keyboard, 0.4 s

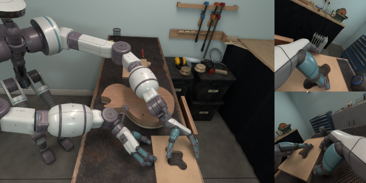R 103 727 454, 82 57 3, 12 -11 -99, 76, tips 21 9 153, 30 106 155, 6 106 154. L 250 713 429, 1 57 -82, -98 -16 -12, 119, tips 21 10 153, 30 -126 154, 7 -135 153. Camera 750, 4 63 77, 100 -6 0

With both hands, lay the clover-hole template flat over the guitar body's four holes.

R> d6 r9 w1 z8 thumb 0 -4 1 index 0 1 0 middle 0 5 0 L> a7 r6 w1 x10 middle -1 7 0
